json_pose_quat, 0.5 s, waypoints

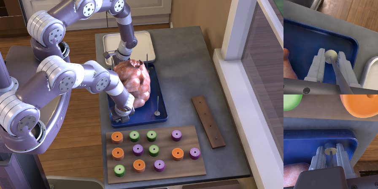R 302 194 827, -16 35 -93, -90 -43 -1, 25. L 243 461 823, -35 -12 -93, -32 95 0, 25. Base. Camera 465 -837 2195, -4 65 -76, 100 7 0
{"right": {"position": [0.302, 0.194, 0.827], "rotation": [0.106, -0.829, 0.525, 0.162], "gripper": 0.025}, "left": {"position": [0.243, 0.461, 0.823], "rotation": [0.186, 0.159, -0.969, 0.029], "gripper": 0.025}, "base": [0.000, 0.000, 0.000]}

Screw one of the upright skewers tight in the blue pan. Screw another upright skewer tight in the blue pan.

{"right": {"rotation": [0.104, -0.829, 0.525, 0.161], "gripper": 0.040}, "left": {"position": [0.244, 0.461, 0.823], "rotation": [0.187, 0.158, -0.969, 0.031], "gripper": 0.000}}
